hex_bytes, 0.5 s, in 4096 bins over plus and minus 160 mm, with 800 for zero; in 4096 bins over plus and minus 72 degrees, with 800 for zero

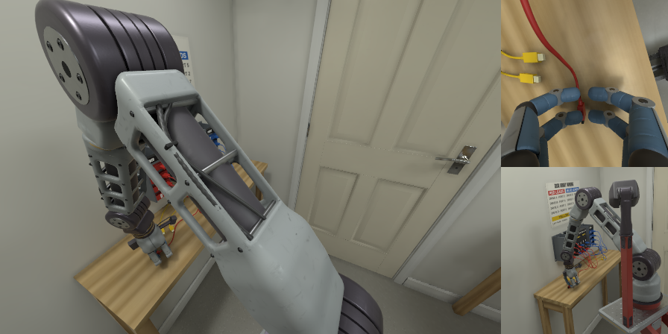R -315 579 388, 0 98 19, 67 14 -73, 10, tips 18 -13 131, 18 13 130, -18 12 131, -18 -11 129. Base. Camera 1414, 0 51 86, 100 0 0

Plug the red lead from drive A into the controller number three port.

7EE7B78168017EB80FECD8008008008008008008008008008007EC80D800800800
